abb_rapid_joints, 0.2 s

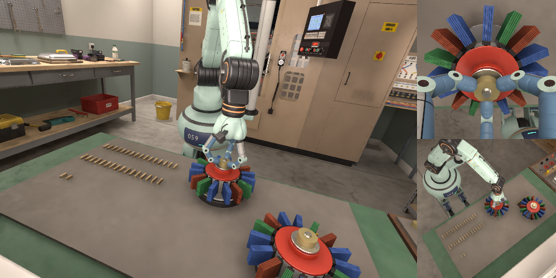R joints -28 26 103 -6 43 153, 417 226 906, 0 0 -100, -52 -85 0, 28, tips 0 -22 132, 20 11 132, -18 11 132. Torso joints 253. Base. Camera 939 325 1208, -88 -26 -40, -33 94 11
MoveAbsJ [-27.5,26.0,103.4,-6.1,42.9,153.3], vmax, fine, tool0;
g_MoveTo 27.6;
Set_thumb [0.0,-22.0,131.6];
Set_index [19.5,10.9,132.0];
Set_middle [-18.0,11.0,131.9];
Set_torso [253.3];
Set_base [0.0,0.0,0.0];

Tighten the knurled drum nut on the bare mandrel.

MoveAbsJ [-27.4,25.9,103.2,-5.9,43.3,153.3], vmax, fine, tool0;
g_MoveTo 28.3;
Set_thumb [0.0,-24.0,131.6];
Set_index [21.5,11.4,132.0];
Set_middle [-20.0,12.0,131.9];
Set_base [-0.2,-0.1,0.0];
